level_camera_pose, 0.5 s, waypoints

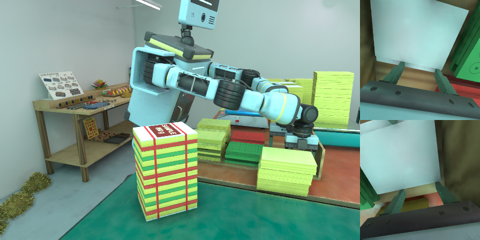R 467 425 825, -1 100 -5, 94 0 -34, 76. L 462 426 976, 2 100 4, -94 0 34, 76. Base. Camera 464, 0 27 96, 100 2 0
R617606456499600495594500466076 L616607494502600504406500534076 B500500500

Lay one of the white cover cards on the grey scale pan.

R616595469498600496589499454076 L619595504502600503411500546076
